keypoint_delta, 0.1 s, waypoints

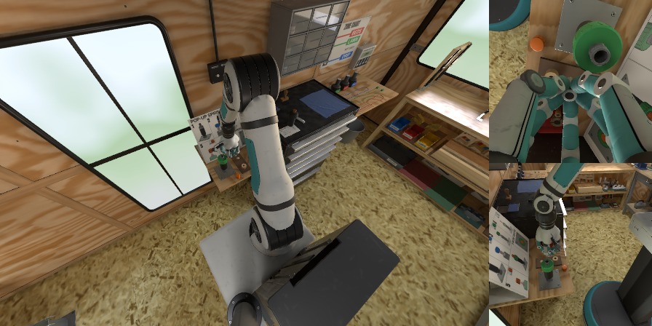R -78 742 588, 0 100 0, 13 0 99, 11, tips 0 -15 146, 13 -4 146, 7 10 146, -7 10 147, -13 -4 146. Camera 912, 0 82 57, 100 0 0

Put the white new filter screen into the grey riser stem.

R464468494509500511489500488t500513493i483505489m489485488r511485488l517506489
